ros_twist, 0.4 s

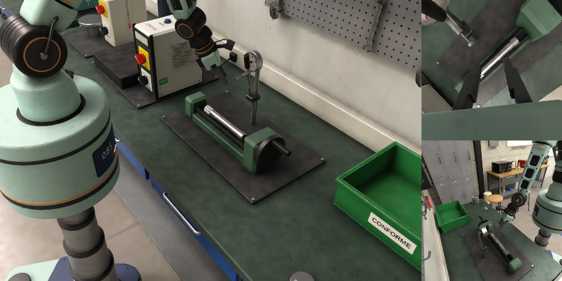R 451 345 247, 46 13 -88, 21 -98 -3, 35. Camera 576 -790 919, -12 77 -63, 99 15 0

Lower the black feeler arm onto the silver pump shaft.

twist: {linear: {x: 0.049, y: 0.059, z: 0.056}, angular: {x: -0.04, y: 0.00, z: 0.71}}
gripper: {position: 0.035}
